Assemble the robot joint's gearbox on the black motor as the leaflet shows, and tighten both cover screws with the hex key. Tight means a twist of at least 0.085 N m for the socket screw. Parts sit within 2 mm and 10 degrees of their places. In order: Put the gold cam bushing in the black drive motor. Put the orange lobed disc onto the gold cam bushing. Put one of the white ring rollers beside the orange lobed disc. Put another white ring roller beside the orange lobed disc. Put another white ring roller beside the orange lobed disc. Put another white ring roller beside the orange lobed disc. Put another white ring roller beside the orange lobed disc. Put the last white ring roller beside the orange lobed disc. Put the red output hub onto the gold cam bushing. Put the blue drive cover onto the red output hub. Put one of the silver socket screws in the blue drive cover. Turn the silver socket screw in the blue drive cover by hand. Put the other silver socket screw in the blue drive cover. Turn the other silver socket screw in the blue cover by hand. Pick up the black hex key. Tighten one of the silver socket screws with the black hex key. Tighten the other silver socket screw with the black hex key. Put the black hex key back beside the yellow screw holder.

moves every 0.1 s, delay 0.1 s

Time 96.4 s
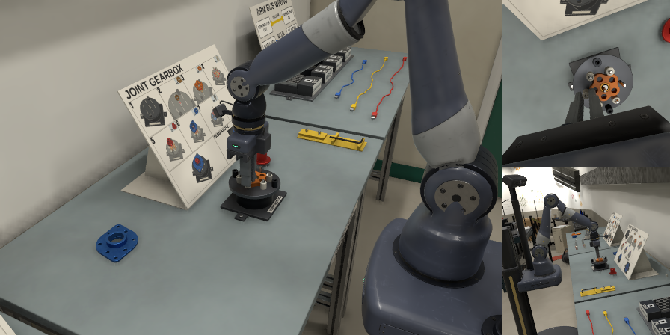C531 R501627449500600500544500590013e558513420

R501503500
hold
hold
R501500500500500500510
R501500500500500500508
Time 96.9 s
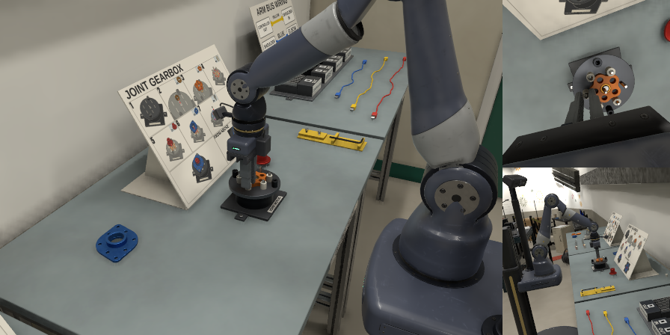C531 R501628449500600500544500590013e557513420

hold
hold
R500499500
R500492500
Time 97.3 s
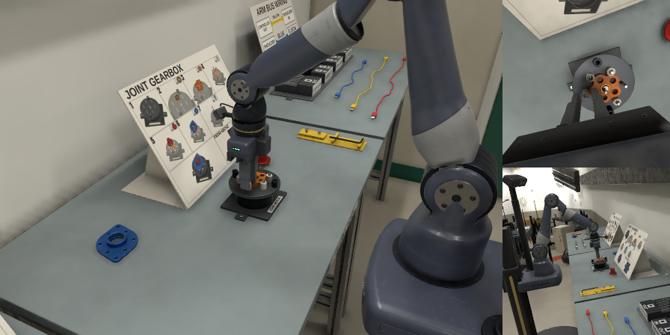C531 R501629449500600500544500590022e557513420

R501485502500499500500
R505480508500497500500
R509478517500494500500
R515478529500490500500
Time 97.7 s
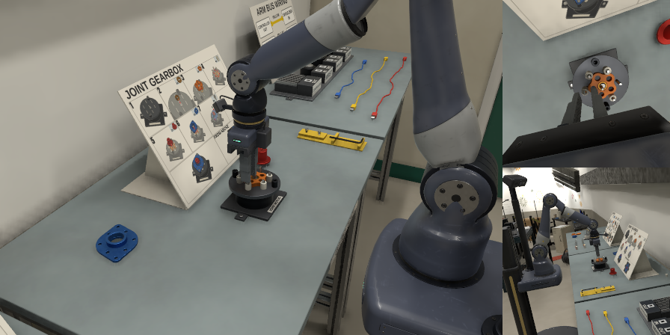C531 R502622451500600500541500591021e562511419

R520480538500486500500
R523481545500482500500
R524484546500480499500
R525486547501479499500
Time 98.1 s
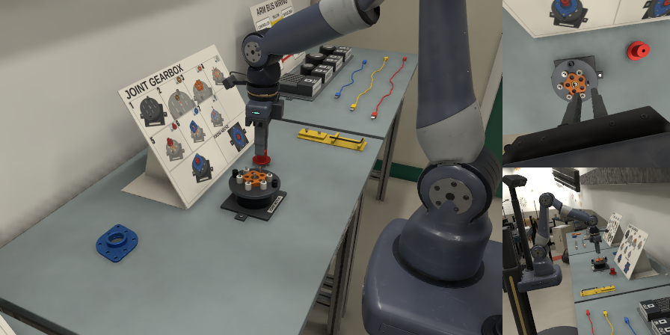C531 R510614466499600500523501597021e566510422

R525488548501478500500
R524489547501477500500
R524489547501476499500
R524490547501476499500
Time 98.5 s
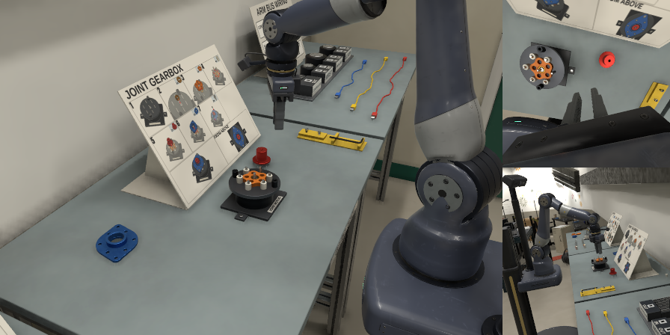C531 R520609486499600500489500599021e569511429

R524491548501476499500
R524493547500477499500
R524494547500479500500
R524495548501480500500
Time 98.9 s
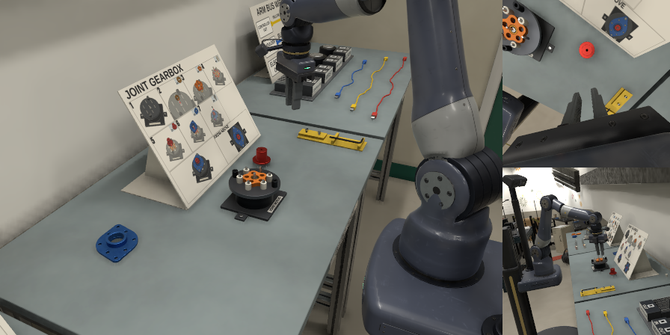C531 R532604509500600499452501588021e570516442

R524496546501482500500
R520499540501486500500
R517501533501490499500
R512504522500494499500
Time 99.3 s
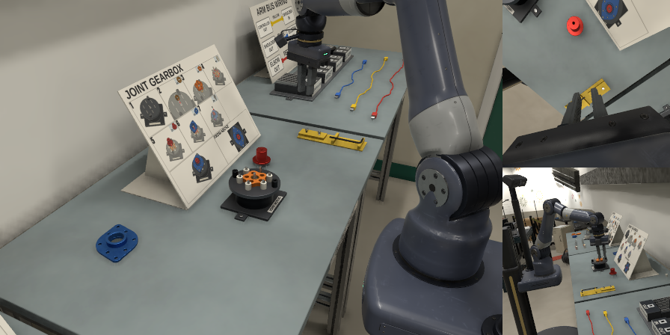C531 R542604528500600500432500573021e572523453

R507505512500497500500
R503504505
hold
hold
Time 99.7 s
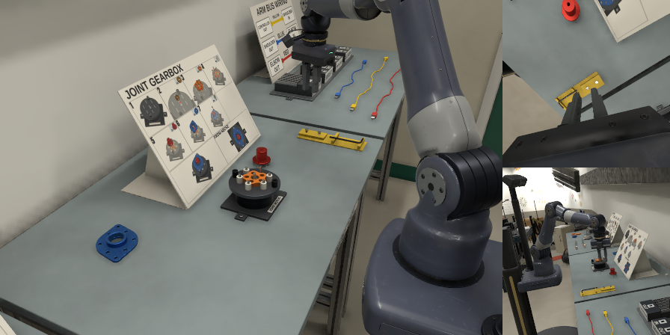C531 R545605534500600499429500570021e572525456

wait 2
R500499499
R500499498
hold
R500499499
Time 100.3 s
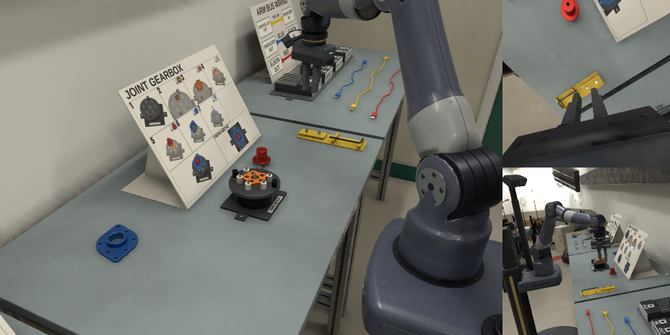C531 R545605533500600500429500570021e572525456

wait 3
R500499498
R500499497 B500498500
R499499496 B500497500
R499500496 B501496500
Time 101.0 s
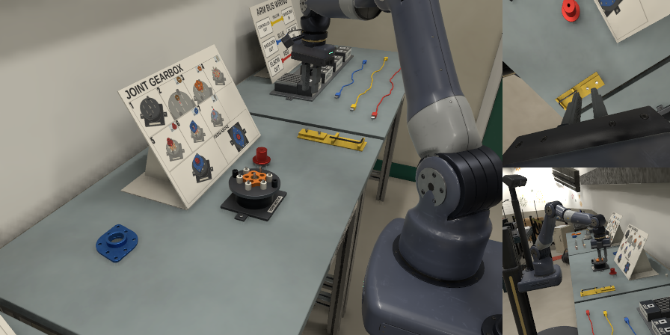C531 R545605533500600500429500570021e572524456

R499500495 B501495500
R498499494 B501494500
R499499493 B501493500
R498499491 B501492500
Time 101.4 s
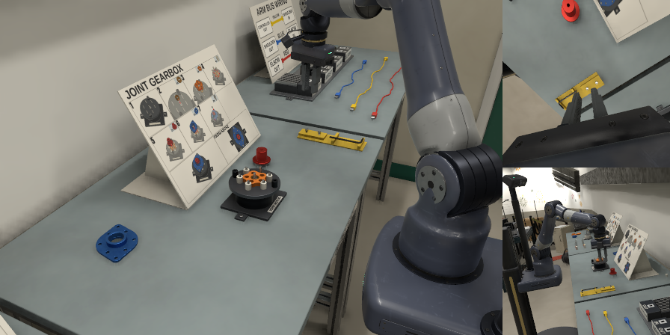C531 R544605533500600500429500570021e573523457

R498500491 B501490500
R498500489 B501489500
R497500489 B502489500
R496499488 B502489500
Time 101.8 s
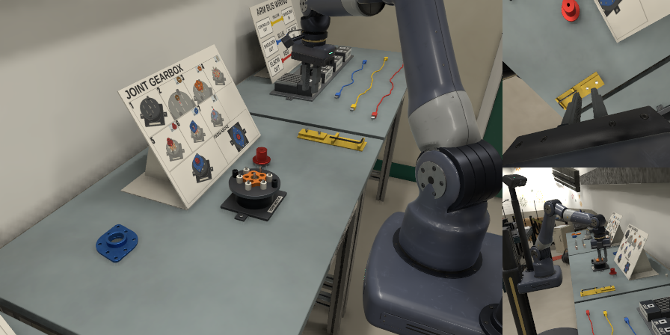C531 R545605533500600500429500570021e574521458

R496499487 B502488500
R497499486 B502486500
R497499486 B502485500
R496500486 B502485500
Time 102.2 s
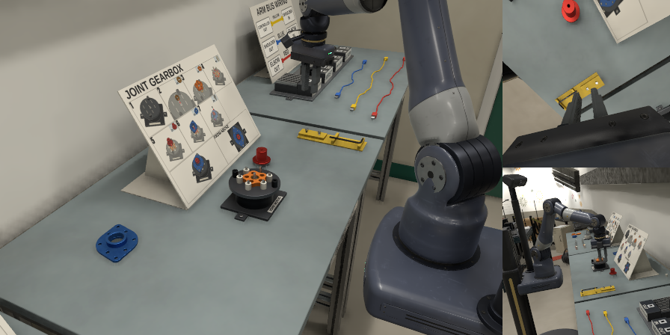C531 R544605533500600500429500570021e576518460

R496500485 B502485500
R496499484 B502485500
R496499483 B502484500
R495499483 B502483500
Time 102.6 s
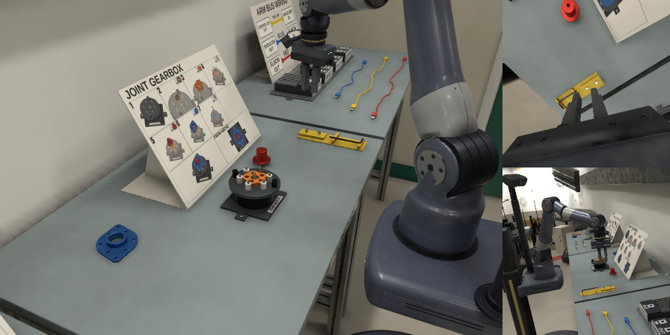C531 R545605533500600500429500570021e578516461

R495500484500499500500 B502483500
R496500484 B502484500
R496499482 B503483500
R496499484 B503483500
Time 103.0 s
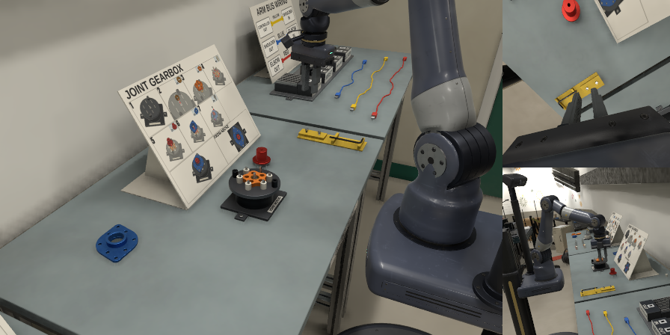C531 R544605533500600500428500570021e581514464

R495500485 B502483500
R495500483 B502483500
R496499483 B502484500
R496499484 B502484500
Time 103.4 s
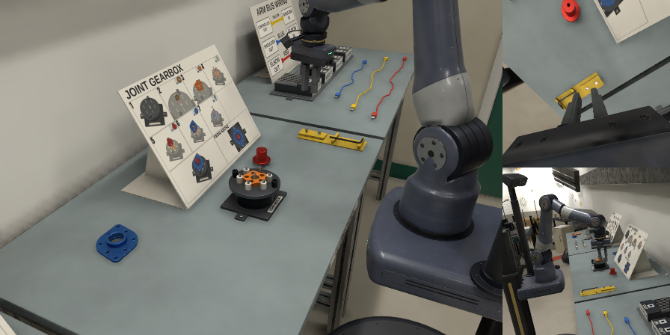C531 R544605533500600500428500570021e584512466

R496500485 B502485500
R496500485 B502485500
R496500485 B502485499
R496499486 B502486500
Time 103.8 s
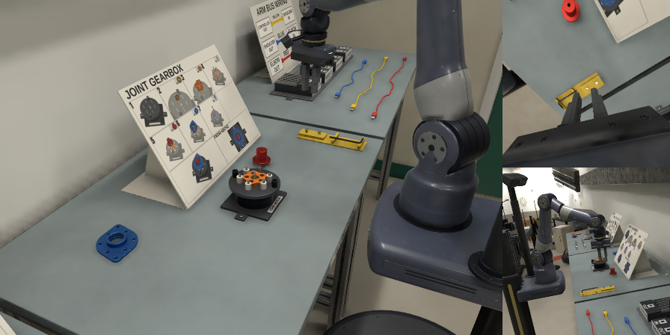C531 R545605533500600500428500570021e586511468

R497499487 B502486500
R497500488 B502487500
R497500489 B502488500
R497500489 B502490500
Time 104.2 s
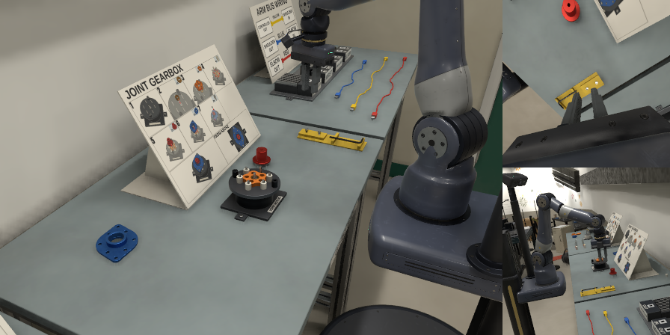C531 R545605533500600500428500570021e589509471

R497499490 B501490500
R498499491 B501491500
R499500493 B501492500
R498500493 B501493500
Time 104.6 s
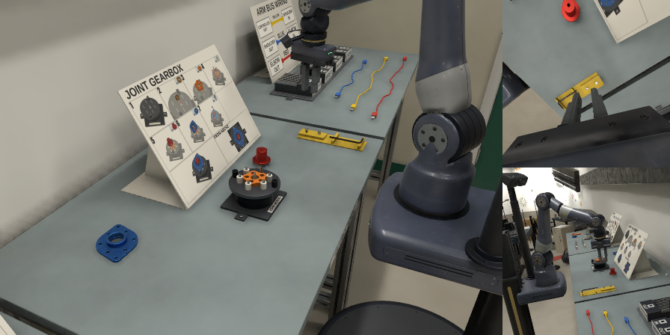C531 R545605533500600500428500570021e590509472

R498499494 B501494500
R499499495 B501495500
R499500496 B501497500
B500498500
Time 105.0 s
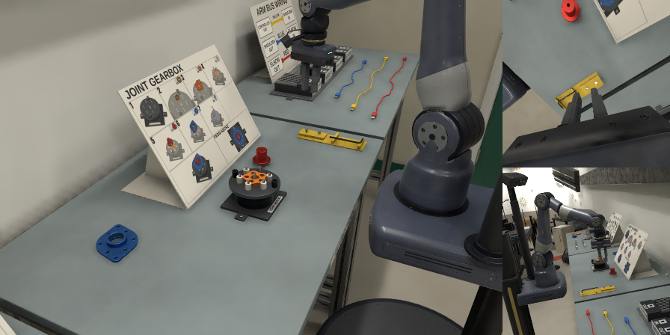C531 R545605533500600500428500570021e591508474

hold
hold
hold
R497501506499503501506
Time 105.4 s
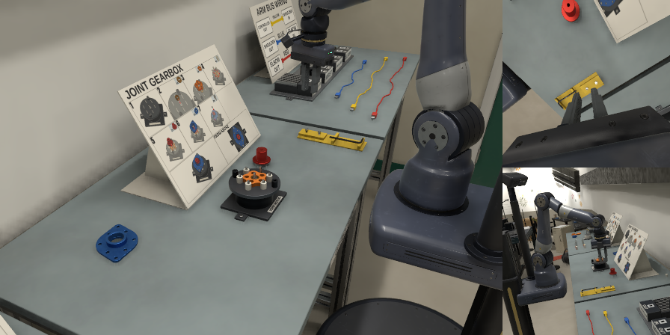C531 R545605533500600500428500570021e591508474

R492502513498506502500
R485504522497509504500
R480506529496512505500
R475509534495514506500
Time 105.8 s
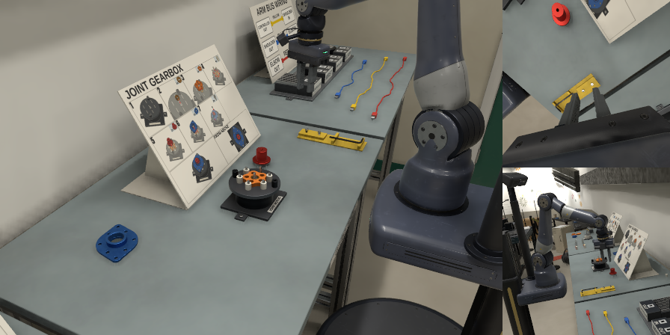C531 R541606539497600497434500576027e588510479

R472511535495515507500
R470512535496516508500
R468513535496516509500
R466514533497515509500
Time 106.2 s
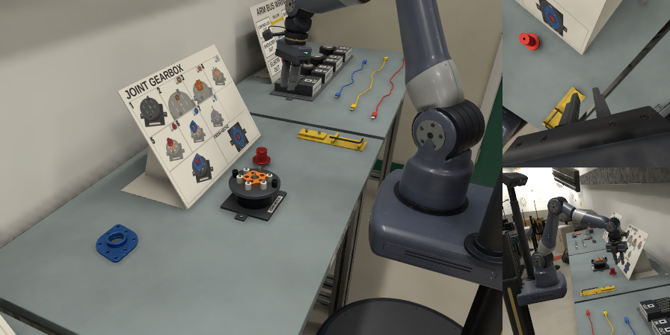C531 R529611554486599492453501588027e580519494

R464515533497515509500
R461515531498515510500
R459517530498515510500
R458517526499514510500
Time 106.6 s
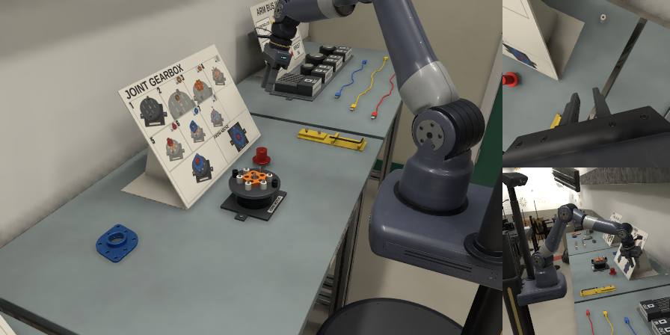C531 R514618569471595492474500597027e573530507

R457517524499513509500
R459516518500511508500
R460516513500510507500
R463513508501508507500
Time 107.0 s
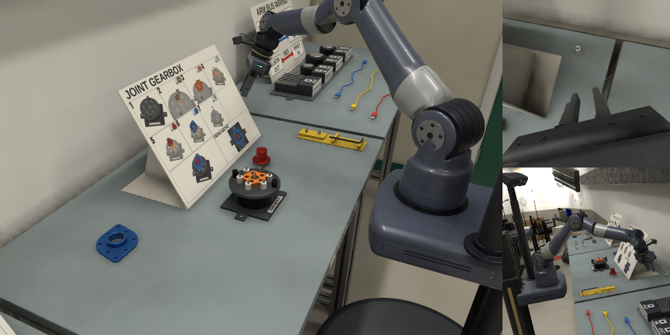C531 R496626580459591497493501600027e565544516

R465512504501507506500
R468510500501505504500
R471510497500504503500
R475508494
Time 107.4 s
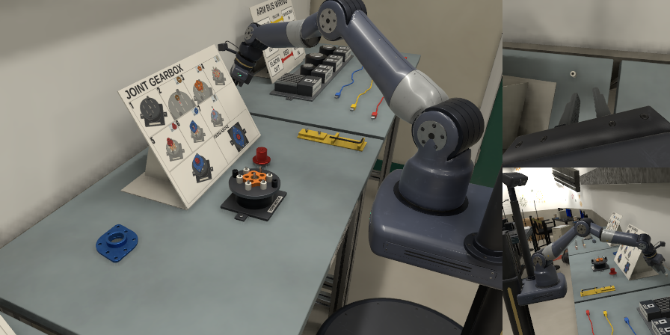C531 R480632582452588502504500600027e558553518

R479507493500501502500
R482505493501501501500
R488503494
R494501496
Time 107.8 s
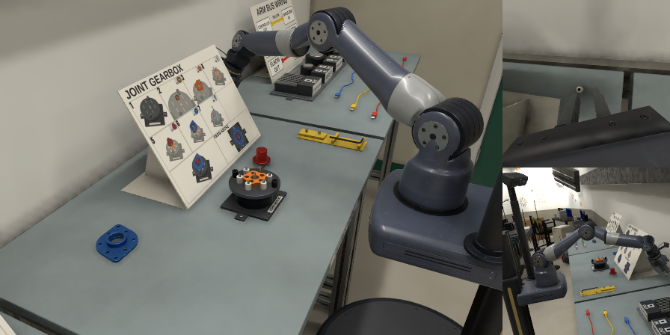C531 R470635580450587503506500600027e553559517

R499500498
hold
hold
hold
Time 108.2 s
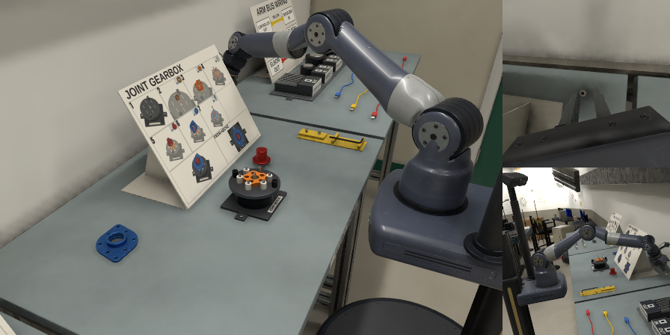C531 R469636579450587503506500600027e552560517

hold
hold
R501499500
R501499501
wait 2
R501499499
hold
R499500498
R496503495500500501500
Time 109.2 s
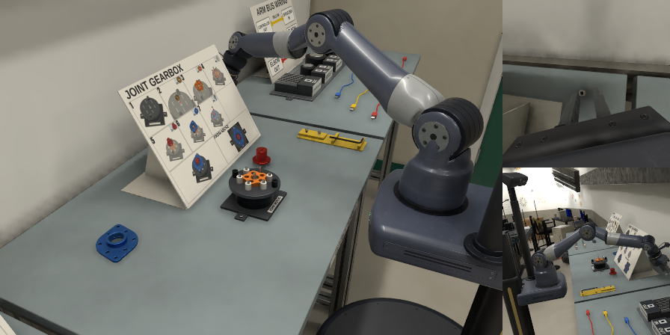C531 R469636579450587503506500600027e552560517

R493506493
R493509493
R496511495
R499509497
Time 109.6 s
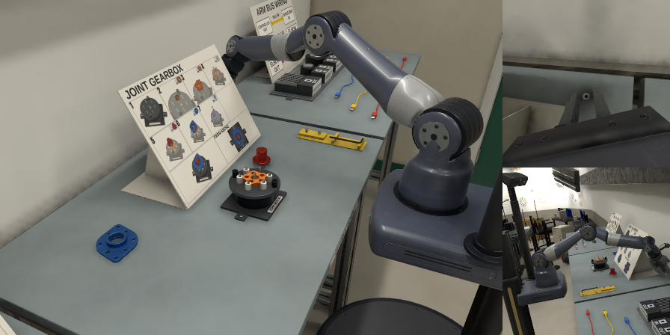C531 R466639577450586503507500600027e550561516

R500506499
hold
hold
hold
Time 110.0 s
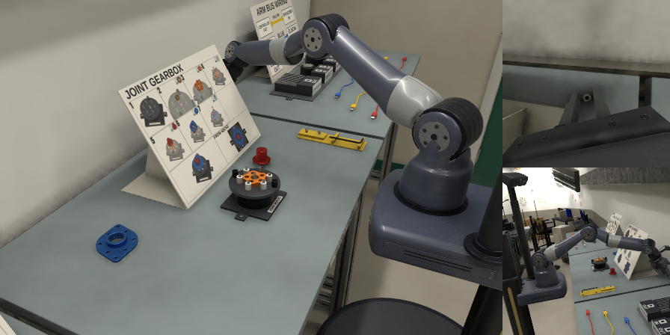C531 R465642577450586503507500600027e550562516

R501499499500500500481
hold
hold
hold
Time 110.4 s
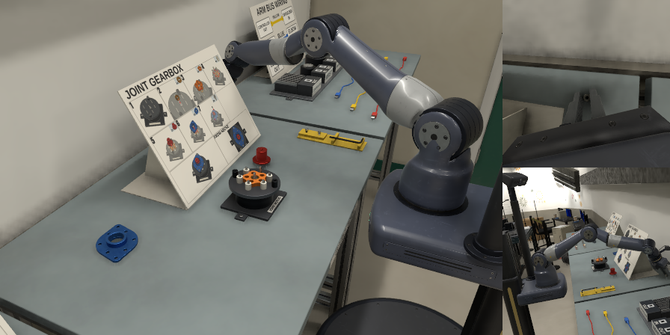C531 R465642577450586503507500600013e550562516

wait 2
R502496501
R504491503
R508487507
R514486511
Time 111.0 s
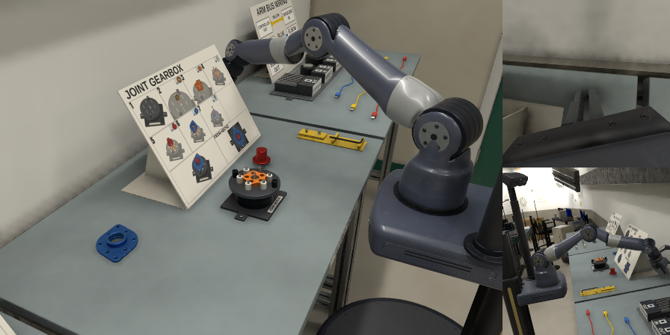C531 R466640578450586503506500600013e551561517

R520486514499499500500
R524487513
R528488510500499500500
R532489507500498500500
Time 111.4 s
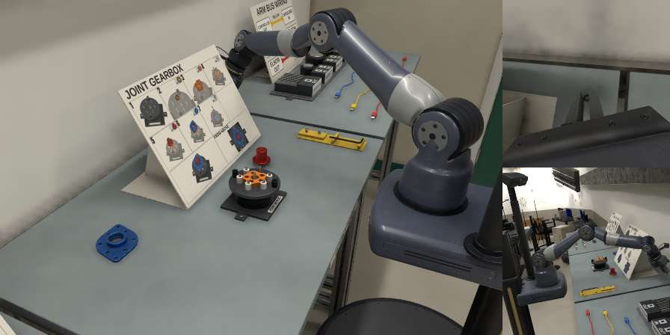C531 R474635583450586502506501600013e555559519

R537488504500498500500
R541488500500497500500
R544487494500496500500
R546487488500495499500
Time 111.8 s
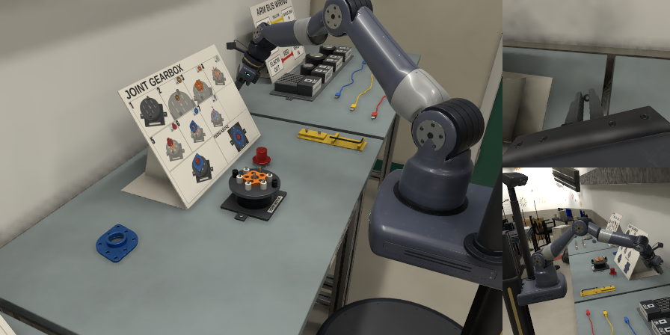C531 R492629584449586501502500600013e566545518

R546486481500494499500
R546486473500493500500
R543487467500492500500
R540486461500491499500
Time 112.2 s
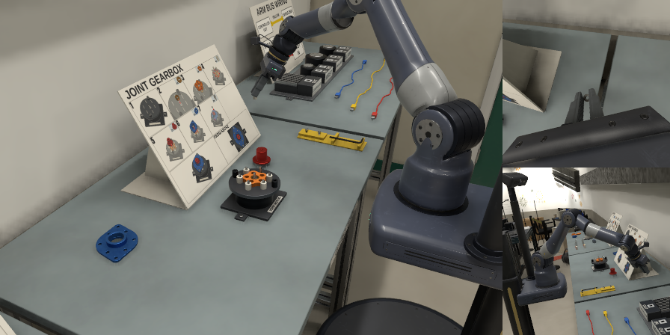C531 R509624576449586497494500600013e575534513

R534487456499491499500
R529488452499491499500
R523489449500490500500
R518489447500490500500
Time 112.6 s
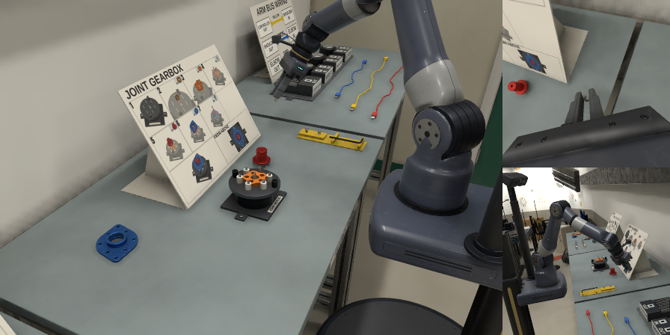C531 R524619558450586491481500598013e584521500

R513490445499490499500
R508490443499490499500
R503492443500491500500
R499493443500492500500
